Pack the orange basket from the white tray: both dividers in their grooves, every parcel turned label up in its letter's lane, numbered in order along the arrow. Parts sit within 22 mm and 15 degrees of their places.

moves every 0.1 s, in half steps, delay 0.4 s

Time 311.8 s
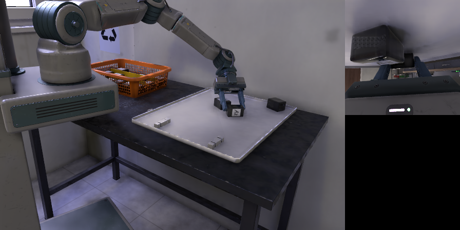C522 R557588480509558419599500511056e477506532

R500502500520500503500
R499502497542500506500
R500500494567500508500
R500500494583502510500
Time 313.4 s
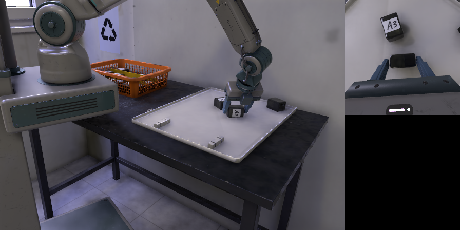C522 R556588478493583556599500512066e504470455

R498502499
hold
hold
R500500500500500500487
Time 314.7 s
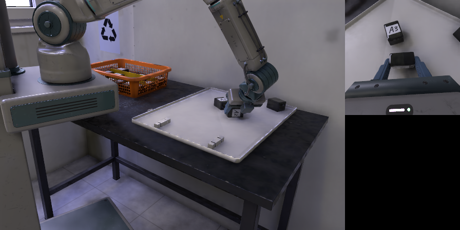C522 R557588478491572569599500512057e507477444

R502504501394500488500e454526687
R503514499393500486500e456576699
R504516499397500485500e454618694
R504516501415498487500e457626654
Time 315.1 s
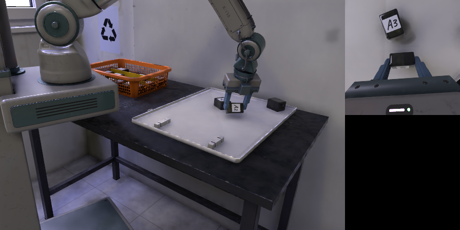C522 R556585478496598521599501512057e499463470

R502510501439498492500
R501504498468500495500
R501502498488500498500
hold
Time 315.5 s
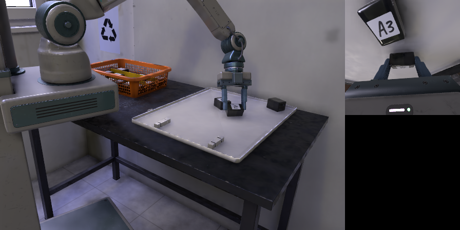C522 R556587477504588452599501511057e490476507

hold
R500500500
hold
hold
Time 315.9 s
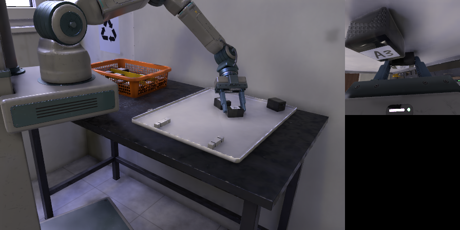C522 R557588478508570430599500511057e485490521

R501502498
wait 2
R498502499504500499510
R498502499523500502500
R501500498545500505500
R501496498565500508500
R500498500580500509500
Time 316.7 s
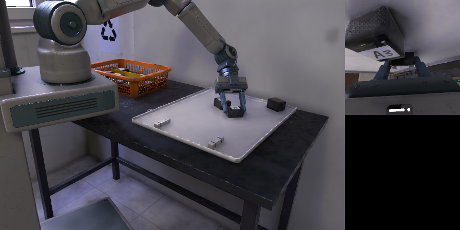C522 R557588478508570429599500511057e485490520

R500496500582500507500
R502492501576500507500
R501492503551500505500
R501496503
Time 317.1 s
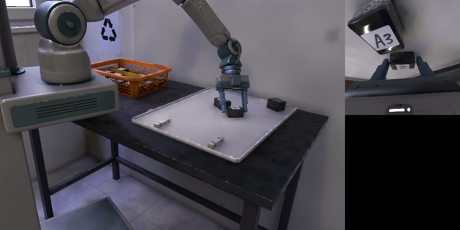C522 R556589477505587451599500512067e490477508

hold
hold
R501454498500496500500
R500412500500486500500
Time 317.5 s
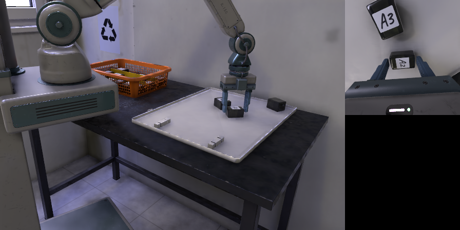C522 R557588477501600497599500512067e498464476

R499394502500452500500
R498416499500414500500
R501452498500388500500e486474449
R500486500500380500500
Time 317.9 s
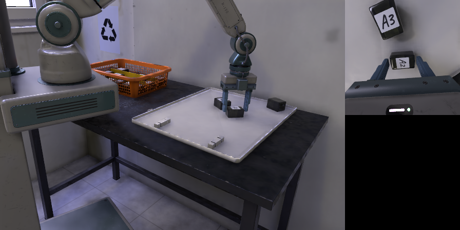C522 R557585477500600499599500513067e497462474

R502512501499378502500
R502524501499380502500
R499536502500394500500
R499544502500414500500
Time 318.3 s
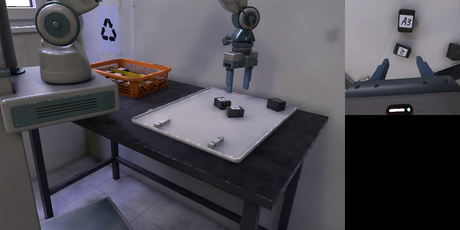C522 R556568477501600500580499560067e490452467

R499534502500450500500
hold
hold
hold
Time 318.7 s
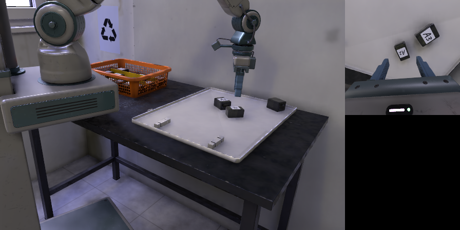C522 R557572477500600500510500600067e494455459

R501500498500500500481
hold
R500500500
hold
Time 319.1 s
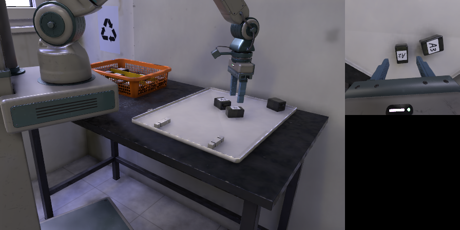C522 R556576478500600500488500599067e496458457

R500504500
R501528498
R501552498
R500558500500502500500
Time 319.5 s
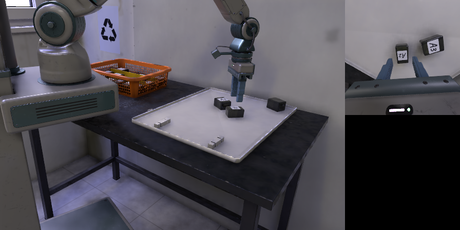C522 R556576478500600500487500599048e496458457

R500544500
R498524499
hold
hold
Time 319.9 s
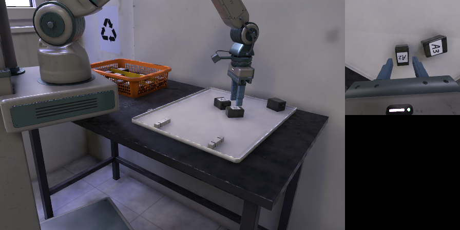C522 R557582477500600500488500599048e498461458

hold
R500500500
R500500500500500500485
hold
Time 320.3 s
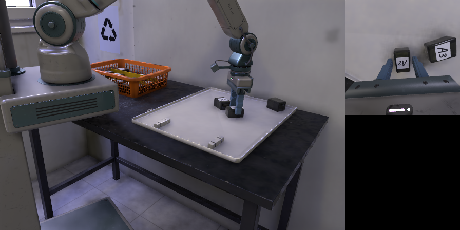C522 R557588477500600500488500599048e500464459

hold
hold
R500492500
R499456502500498500496
R494418506
